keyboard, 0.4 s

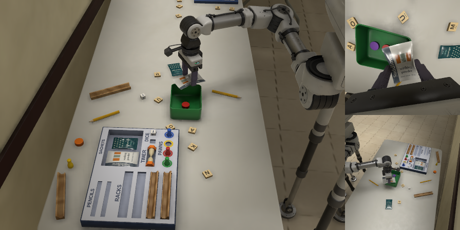R 71 956 1224, 1 100 0, -43 0 90, 63. Base. Camera 1056, 0 69 73, 100 -1 0

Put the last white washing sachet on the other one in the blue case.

> a53 r2 s76 e7 x3
